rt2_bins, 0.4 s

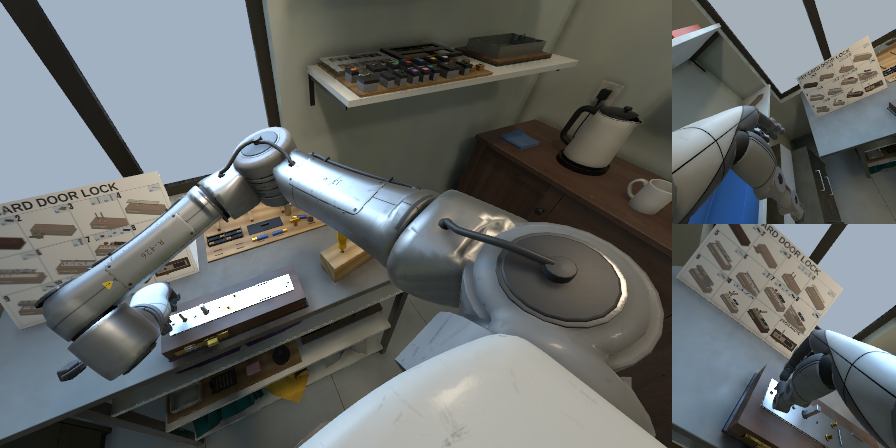R 552 80 95, 15 -4 -99, 96 -24 15, 0, tips 18 42 122, 19 60 124, 7 47 73, -11 45 65. L 405 514 466, 0 0 -100, -100 0 0, 104, tips 9 10 133, 25 -112 135, 7 -113 135, -11 -113 131. Base. Head -39 46. Camera 117 -47 663, 54 -44 -72, -63 -78 0

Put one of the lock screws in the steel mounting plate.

0 128 128 128 128 128 128 255 128 128 128 128 128 128 128 128 128 128 128 128 128 128 128 128 128 128 0 128 128 128 128 128 128 128 128 128 128 128 128 128 128 128 128 128
